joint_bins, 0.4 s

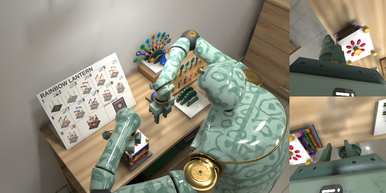R joints 114 20 -95 121 -114 100 -94, 383 -35 131, 0 0 -100, -30 -96 0, 40. L joints 101 50 -78 130 138 -123 -30, 405 186 153, 0 0 -100, 46 -89 0, 0. Torso joints 220. Base. Camera 55 659 1166, 33 -56 -76, -86 -51 0

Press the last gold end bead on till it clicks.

128 128 128 127 128 128 127 93 117 128 132 128 121 126 128 0 127 128 128 128
